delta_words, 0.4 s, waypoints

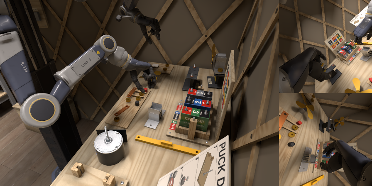R 9 419 639, 33 87 -37, 76 -1 65, 30, tips 15 24 124, 24 69 126, 6 69 125, -10 40 66, -21 39 60. L 59 314 920, 37 85 -37, -60 52 60, 31, tips 15 -15 125, 15 -78 125, 6 -43 74, -10 -41 66, -22 -39 59. Base. Camera 574, -3 57 82, 100 5 0

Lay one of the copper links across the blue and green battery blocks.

R left 52 down 2 away 14 tipaway 9 cw 28 tipleft 5 close 11t501508498i500495499m500494499r500500499l500500499 L right 0 tipaway 0 close 1t500501500i500500500m500499499r500500499l500500499
